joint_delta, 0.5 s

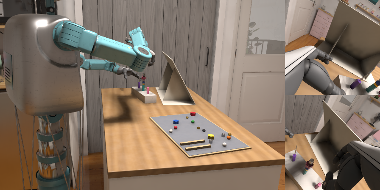R joints 72 16 -60 89 38 -86 63, 576 -28 206, 1 18 -98, 100 -2 0, 14, tips 17 26 107, 17 67 108, 7 44 74. L joints 52 15 2 35 78 -67 -6, 635 193 95, -8 -93 -37, -99 4 12, 96, tips 15 12 123, 21 -106 124, 4 -106 125. Torso joints 382. Base. Camera -360 -1256 463, 57 77 -27, 81 -59 2

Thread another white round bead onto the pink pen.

R418713555636669614255500t500500500i500500500m500500500 L500500500499500500500500t500500500 B500500500
